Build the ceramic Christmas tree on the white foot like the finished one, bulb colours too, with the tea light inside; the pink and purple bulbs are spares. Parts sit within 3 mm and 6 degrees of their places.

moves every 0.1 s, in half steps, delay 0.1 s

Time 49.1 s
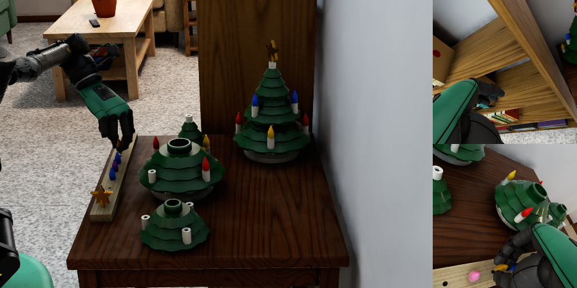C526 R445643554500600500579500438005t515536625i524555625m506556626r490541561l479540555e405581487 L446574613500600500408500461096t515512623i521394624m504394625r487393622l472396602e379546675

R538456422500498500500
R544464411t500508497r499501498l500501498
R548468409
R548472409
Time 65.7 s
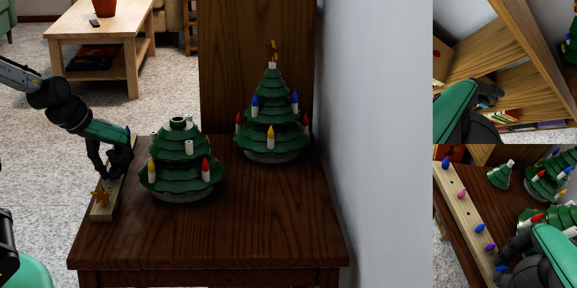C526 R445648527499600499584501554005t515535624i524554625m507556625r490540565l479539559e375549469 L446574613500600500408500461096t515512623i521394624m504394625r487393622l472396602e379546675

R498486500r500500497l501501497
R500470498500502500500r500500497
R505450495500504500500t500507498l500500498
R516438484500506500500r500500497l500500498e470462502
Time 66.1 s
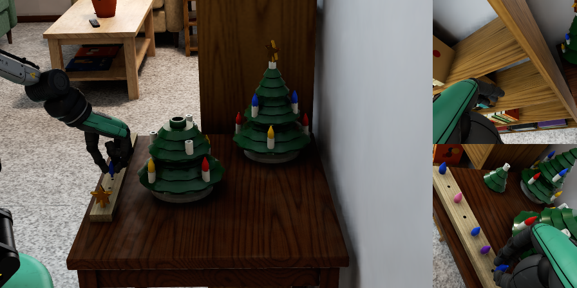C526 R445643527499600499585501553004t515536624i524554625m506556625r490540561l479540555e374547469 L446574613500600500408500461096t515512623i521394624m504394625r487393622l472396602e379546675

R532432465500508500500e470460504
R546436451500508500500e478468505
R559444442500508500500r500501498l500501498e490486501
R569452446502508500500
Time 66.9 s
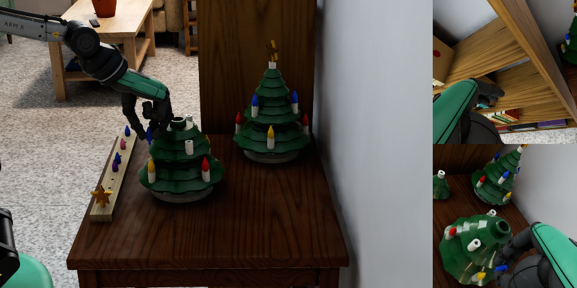C526 R470619512500600500590500543004t515536624i523554625m506556625r490541557l478541552e373544469 L446574612500600500408500461096t515512623i521394624m504394625r487393622l472396602e379545675

R575476514500508498500t500510497m500494498r500502499
R554494511500506498500t500511497i499495499m500494497
R531510506
R515514504500502498500t500509497i499496499
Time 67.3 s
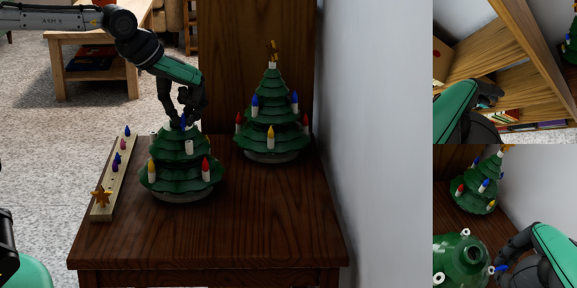C526 R484615514500600500592500539004t515536624i524554625m506556626r490543556l478542551e385553471 L446574613500600500408500461096t515512623i521394624m504394625r487393622l472396602e379545675

R504510501t500507498i500497499m500495498
hold
hold
hold
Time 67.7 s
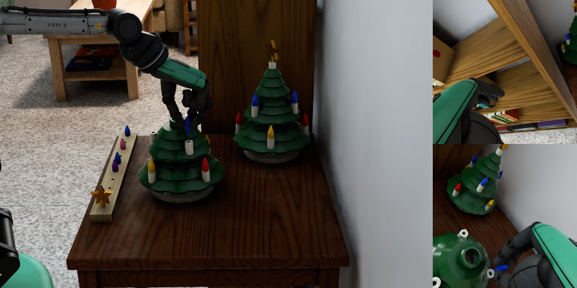C526 R485616515500600500592500538004t515536624i524553625m506556626r490543556l478542551e386555472 L446574613500600500408500461096t515512623i521394624m504394625r487393622l472396602e379545675

R498510498
R498516498
R498516500
R500514500
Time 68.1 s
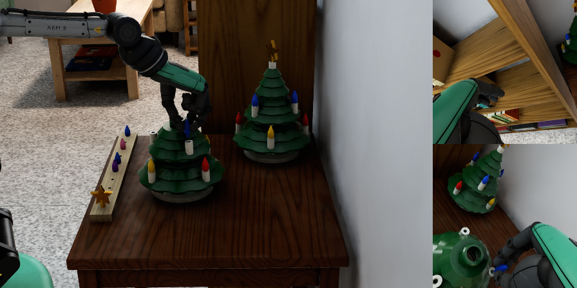C526 R485618514500600500592500538004t515536624i524553625m506556626r490543556l478542551e386555472 L446574613500600500408500461096t515512623i521394624m504394625r487393622l472396602e379545675

R500514500
R500516500
R500516500
R500514500
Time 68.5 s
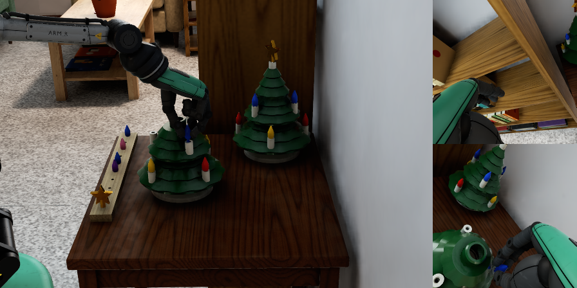C526 R485621514500600500592499538004t515536624i524553625m506556626r490543556l478542551e387556472 L446574613500600500408500461096t515512623i521394624m504394625r487393622l472396602e379545675

hold
hold
R498502500
hold
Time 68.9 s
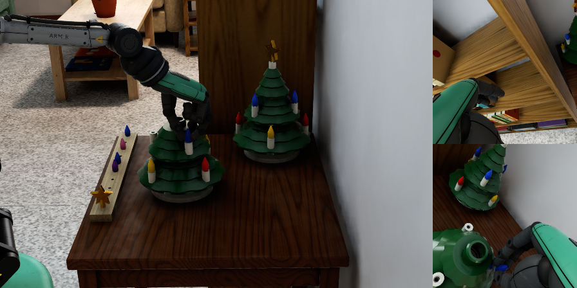C526 R485622514500600500592500538004t515536624i524553625m506556626r490543556l478542551e387556472 L446574612500600500408500461096t515512623i521394624m504394625r487393622l472396602e379545675

Rt500506498i499499499m500496498
R500504500t500502500i500499500m500498500
Rt500499500i500501500m500501500
Rt500499500i500501500m500501500
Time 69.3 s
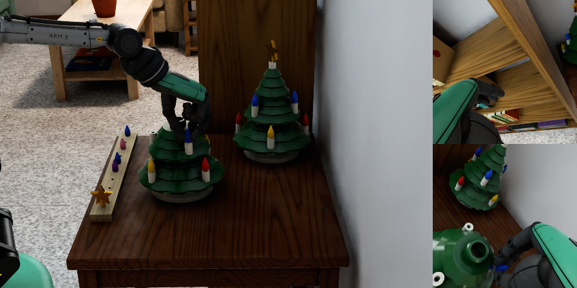C526 R485622514500600500592500538005t515535625i524554625m506557626r490543556l478542551e387556472 L446574613500600500408500461096t515512623i521394624m504394625r487393622l472396602e379545675

R498502500t500498500i500502500m500502500
R498492500t500498500i500503500m500503500
R498478500t500494500i501508500m500507500r500499501l500499501
R498460502498498500500t500493500i500511500m500508499r500499502l500500503
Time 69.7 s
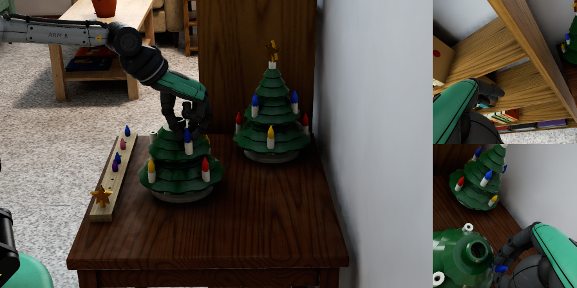C526 R485621514500600500592500538010t514533625i524556625m506560626r490543556l478542551e387556472 L446574613500600500408500461096t515512623i521394624m504394625r487393622l472396602e379545675

R491448507498496500500t500496500m500506499r500498506l500498505
R470452520500492500500i499505500m500502499r500499504l500499503
R448468535500488500500r500497504l501498505
R430490550500486500500r500498503
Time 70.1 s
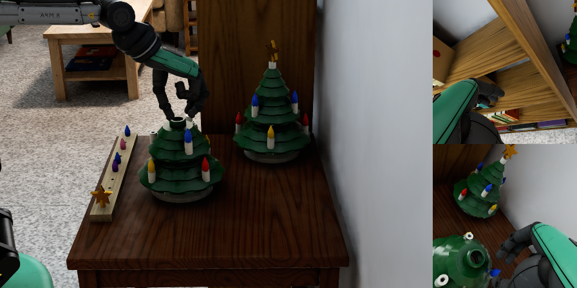C526 R481611517500600500591500542023t514528625i524566625m506566625r490541561l478540555e384553471 L446574613500600500408500461096t515512623i521394624m504394625r487393622l472396602e379545675

R419508559500486502500r500499503l501499503
R416524562502484502500l500500502
R418534562502484502500r500501502e471482496
R421540559500484500500
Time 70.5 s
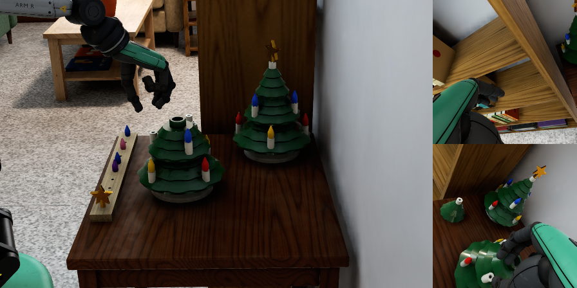C526 R464613530501600500586500552023t515528625i524566625m506566625r490539564l478539559e377545470 L446574613500600500408500461096t515512623i521394624m504394625r487393622l472396602e379545675

R425548555500484500500
R432562550500484502500r500500501
R441570542500484502500
R460574530502486502500
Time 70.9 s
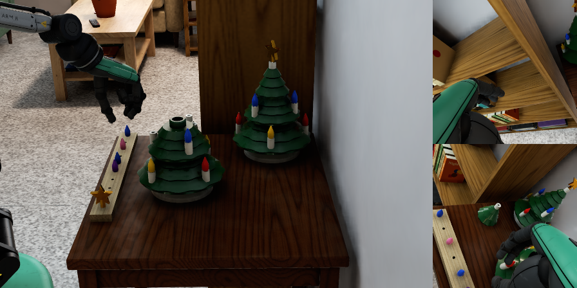C526 R448624541500600500579500561023t515528625i524566625m506566625r490540566l478539560e374544470 L446574613500600500408500461096t515512623i521394624m504394625r487393622l472396602e379546675

R476570517502490500500
R491554507500494500500
R497536505500496500500
R498518500
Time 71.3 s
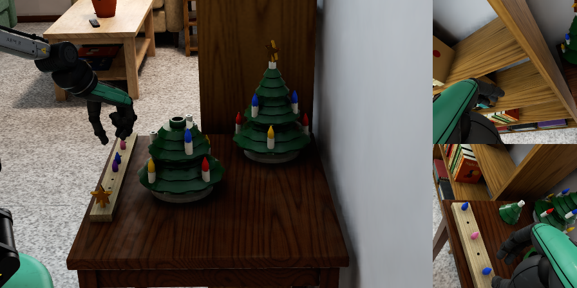C526 R444636544500600500574500567023t515528625i524566625m506566625r490540566l478539560e379548470 L446574612500600500408500461096t515512623i521394624m504394625r487393622l472396602e379546675

R498508500
hold
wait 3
R502500500
hold
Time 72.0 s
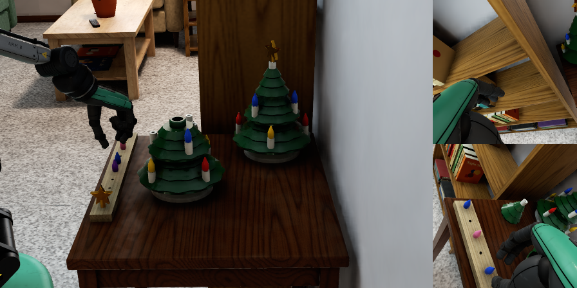C526 R444638544500600500574500567023t515528625i524566625m506566625r490540566l478539560e380549470 L446574613500600500408500461096t515512623i521394624m504394625r487393622l472396602e379546675

hold
hold
R502516502500498500500
R505530505
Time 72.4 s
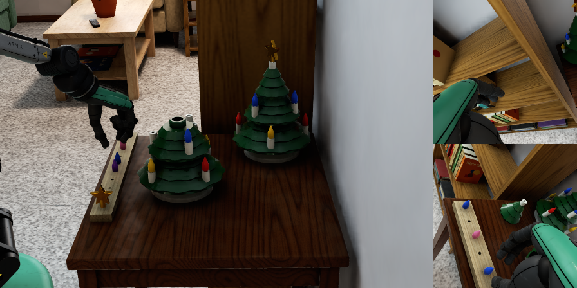C526 R444637544500600500574500567023t515528625i524566625m506566625r490540566l478539560e380549470 L446574613500600500408500461096t515512623i521394624m504394625r487393622l472396602e379546675

R503536506
R500536502498500500500
R498532500
R500526500500500500500
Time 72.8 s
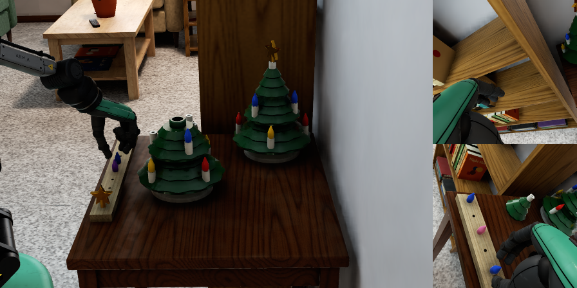C526 R445645545500600499574501568023t515528625i524566625m506566625r490540566l478539560e383553470 L446574613500600500408500461096t515512623i521394624m504394625r487393622l472396602e379546675

R500520500
R500514500
hold
hold
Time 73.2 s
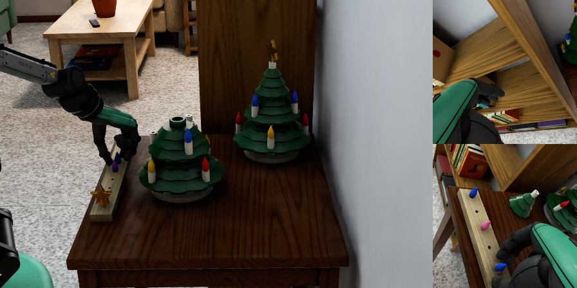C526 R445648545500600500574500568023t515528625i524566625m506566625r490540566l478539560e384555471 L446574613500600500408500461096t515512623i521394624m504394625r487393622l472396602e379546675

R498502500
hold
Rt500504500i500498500m500498500
Rt500506500i500495500m500495500
hold
Rt500505500i500495500m500495500
Rt500505500i500495500m500495500
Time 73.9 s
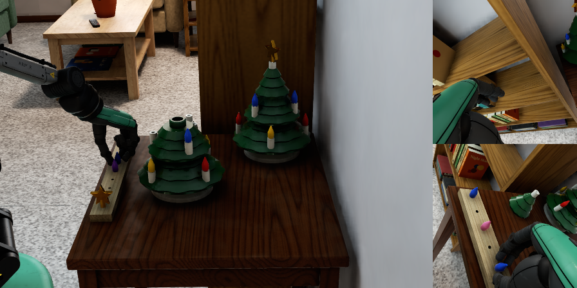C526 R445648545500600500573500568014t515533625i524562625m506562625r490540566l478539560e384555471 L446574613500600500408500461096t515512623i521394624m504394625r487393622l472396602e379546675

Rt500505500i500495500m500495500
Rt500505500i500495500m500495500
Rt500502500i500499500m500499500
Rt501506498i499498499m500498499l501500499
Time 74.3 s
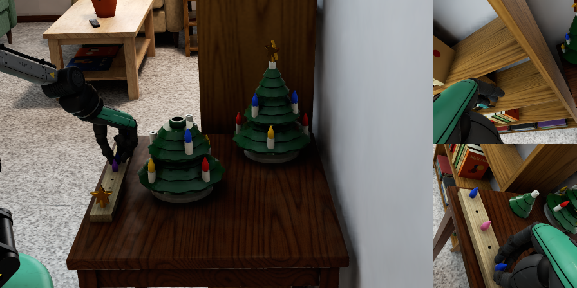C526 R445648545500600500573500568006t515536625i524558626m506557626r490540566l478539560e384555471 L446574613500600500408500461096t515512623i521394624m504394625r487393622l472396602e379546675

Rt502511496i499496498m500497498r500500498l501500497
R500502500t502513495i499494498m499495497r500500497
R500492500
R500478500500498500500t501511496i498493497m499494497r500500497l501500497
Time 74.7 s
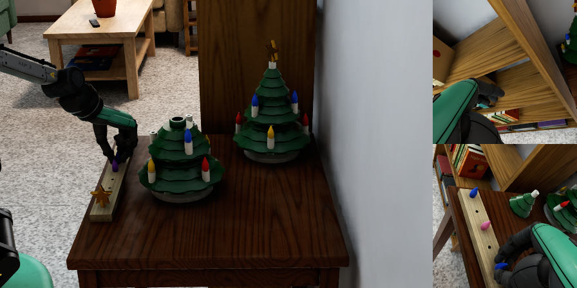C526 R445648545500600500573500568004t515538624i524558626m506557625r490540564l479539557e384555471 L446574613500600500408500461096t515512623i521394624m504394625r487393622l472396602e379546675

R505462495500486500500i498491497m500495498r500500497
R513450488498474500500
R522446481498468500500r500500497l500500498
R527448476500464500500e485490496
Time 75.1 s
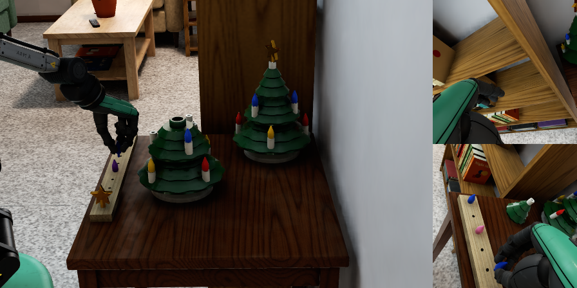C526 R446640543500600499567501574003t515539624i524558626m506556624r490539561l479539555e382550471 L446574613500600500408500461096t515512623i521394624m504394625r487393622l472396602e379546675

R533450473500462500500
R534452471502462500500m500497499r500501498l500501498
R536454469500462500500
R538456469500462500500
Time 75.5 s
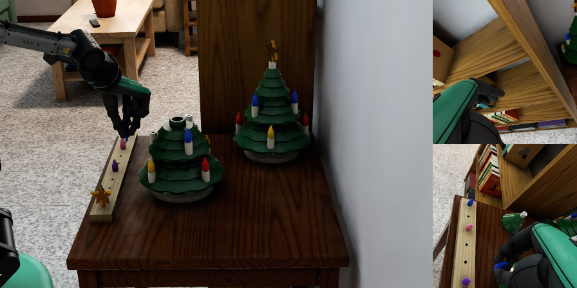C526 R453629538500600499544501590003t515539624i524558626m506556624r491539559l479540553e381551470 L446574612500600500408500461096t515512623i521394624m504394625r487393622l472396602e379545675

R538458469500462500500r499501499l500501499
R538460467500462500500
R540462466500462500500
R538470467500466500500r500502499l500501499
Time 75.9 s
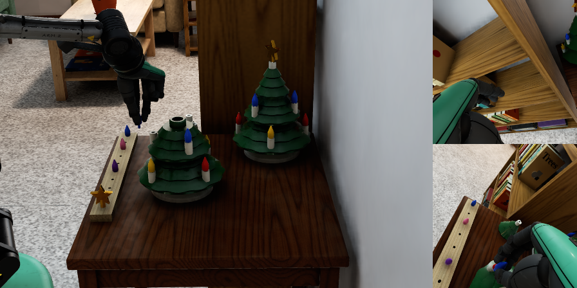C526 R461619531500600500518500598003t514539624i524558626m506556625r490541557l479541551e386556471 L446574613500600500408500461096t515512623i521394624m504394625r487393622l472396602e379545675

R529488474498474500500
R518506483498482500500
R507510493
hold
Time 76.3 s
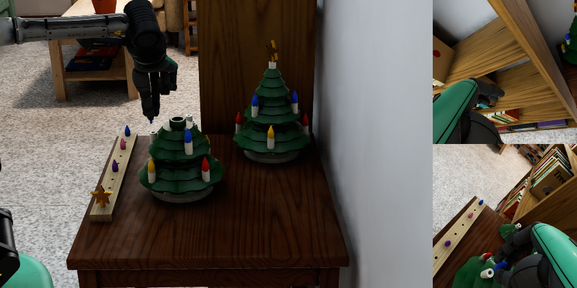C526 R468615525500600500497500600003t514539624i524558626m506556625r490542556l478542550e393562475 L446574613500600500408500461096t515512623i521394624m504394625r487393622l472396602e379545675

hold
hold
hold
hold
R500508500506498497500
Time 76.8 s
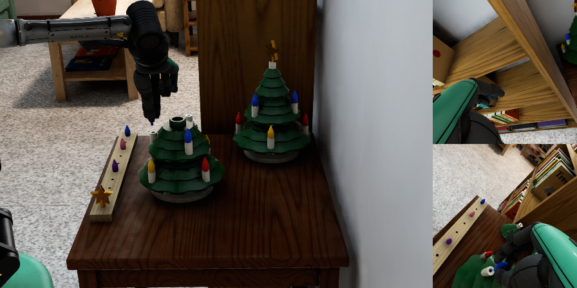C526 R468616525500600500496500600003t514539624i524558626m506556625r490542556l478542550e393562475 L446574613500600500408500461096t515512623i521394624m504394625r487393622l472396602e379545675

R498514498510498497500
R500516498
R500516498
R500516500
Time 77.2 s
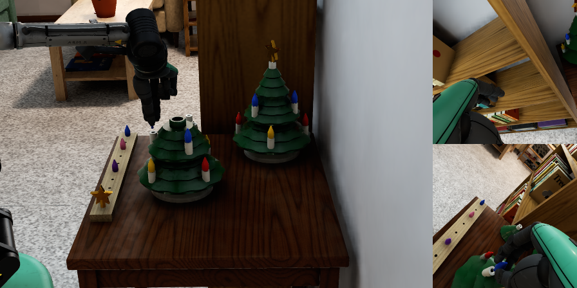C526 R468618525502600504496496600003t514539624i524558626m506556625r490542556l478542550e393562475 L446574612500600500408500461096t515512623i521394624m504394625r487393622l472396602e379545675

R500514500
R500514500
R500514500
hold
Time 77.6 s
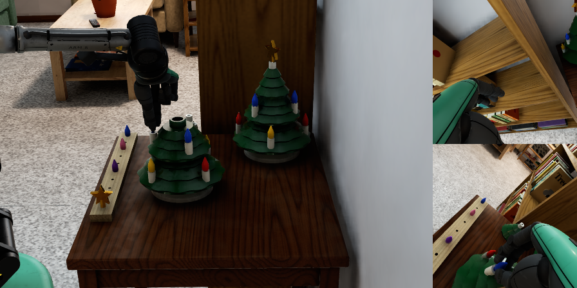C526 R468621525501600504496496600003t514539624i524558626m506556625r490542556l478542550e393563475 L446574613500600500408500461096t515512623i521394624m504394625r487393622l472396602e379545675

Rt502510497i497491497
hold
hold
R498504500t501505498i499495498m500498499
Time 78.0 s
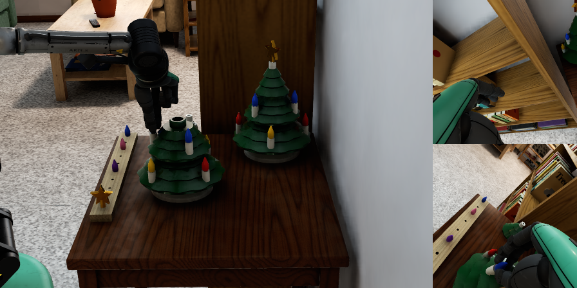C526 R468622525501600504496496600003t514539624i524558626m506556625r490542556l478542550e393563475 L446574613500600500408500461096t515512623i521394624m504394625r487393622l472396602e379545675

Rt500501500i501500500m500501500
Rt500499500i501501500
R500500500t500499500i500502500m500502500
R500490500t500498500i500502500m500503500
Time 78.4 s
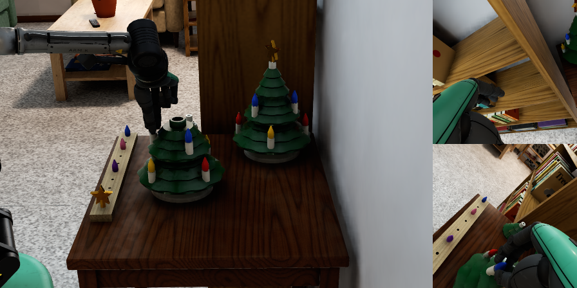C526 R468622525502600504496496600005t514537624i524559626m506556625r490542556l478542550e393563475 L446574613500600500408500461096t515512623i521394624m504394625r487393622l472396602e379545675

R500478500t500497500i500503500m500504500
R497460505500504500500t500492500i500508500m500510501r500500503l500499503
R494450513500510500500i499506500m500507501r500499504
R483462535500516500500t501494500r500497504l501498506
